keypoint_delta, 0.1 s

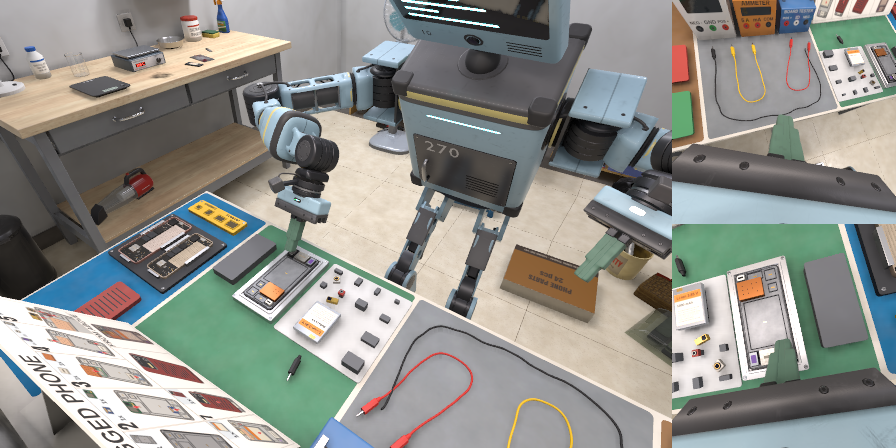R -100 555 597, -29 86 -41, -82 0 57, 0. L 377 410 380, -55 77 -32, -50 1 87, 0. Base. Camera 1452, 0 64 77, 100 0 0

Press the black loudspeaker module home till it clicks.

R512482484504500499503500497 L501500500499499501499499501 B500500500
